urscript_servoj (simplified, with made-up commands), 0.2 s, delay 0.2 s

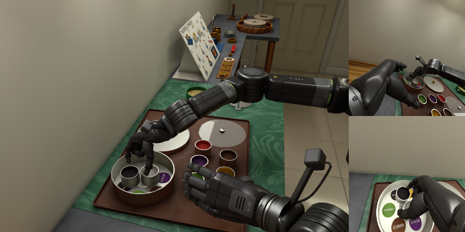R joints 97 16 -88 64 53 -75 100, 711 -86 91, 21 27 -94, 76 -65 -1, 44, tips 15 6 124, 15 86 125, 6 44 73, -10 41 63, -22 40 57. L joints 51 36 -10 120 68 -71 61, 500 122 261, 13 -86 -50, -97 0 -24, 96, tips 15 12 123, 21 -106 124, 4 -106 125, -13 -107 122, -28 -104 102. Torso joints 225. Camera 565 547 676, 4 -84 -54, -100 -5 -1
right: servoj([1.7009, 0.2820, -1.5408, 1.1188, 0.9262, -1.3024, 1.7402])
right: rq_move(139)
right: set_thumb([0.015, 0.006, 0.124])
right: set_index([0.015, 0.086, 0.125])
right: set_middle([0.006, 0.044, 0.073])
right: set_ring([-0.010, 0.041, 0.063])
right: set_little([-0.022, 0.040, 0.057])
left: servoj([0.8924, 0.6288, -0.1748, 2.0999, 1.1877, -1.2305, 1.0633])
left: rq_move(0)
left: set_thumb([0.015, 0.012, 0.123])
left: set_index([0.021, -0.106, 0.124])
left: set_middle([0.004, -0.106, 0.125])
left: set_ring([-0.013, -0.107, 0.122])
left: set_little([-0.028, -0.104, 0.102])
set_torso([0.225])

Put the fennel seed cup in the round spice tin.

right: servoj([1.7113, 0.5060, -1.5573, 1.6502, 0.9180, -1.3942, 1.8364])
right: rq_move(141)
right: set_thumb([0.015, 0.007, 0.124])
right: set_middle([0.006, 0.044, 0.074])
right: set_ring([-0.010, 0.040, 0.066])
right: set_little([-0.021, 0.040, 0.059])
left: servoj([0.8928, 0.6282, -0.1756, 2.0984, 1.1872, -1.2305, 1.0631])
